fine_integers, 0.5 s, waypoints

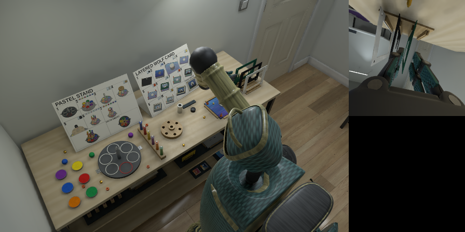R 676 -617 112, -6 -96 -27, 100 -5 -1, 24. Base. Camera -134 490 1257, 51 -41 -76, -62 -79 0
67565,-61683,11215,14473,13798,-11120,2449,0,0,0

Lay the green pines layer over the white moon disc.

67389,-64617,10408,14474,13798,-11113,2448,-6,1,-1
